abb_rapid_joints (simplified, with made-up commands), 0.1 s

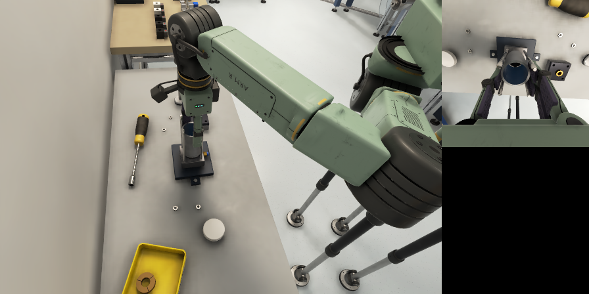R joints -74 107 79 113 70 93 -64, 645 103 118, 0 0 -100, 37 -93 0, 47. Torso joints 602. Base. Camera 575 513 584, 1 -63 -78, -99 -11 8
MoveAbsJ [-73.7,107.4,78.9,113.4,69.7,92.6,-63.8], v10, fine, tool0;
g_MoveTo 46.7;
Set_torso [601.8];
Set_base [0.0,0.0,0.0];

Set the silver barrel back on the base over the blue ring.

MoveAbsJ [-73.8,107.0,79.4,113.8,70.2,92.1,-63.9], v40, fine, tool0;
g_MoveTo 41.0;
Set_base [-0.1,0.0,0.0];
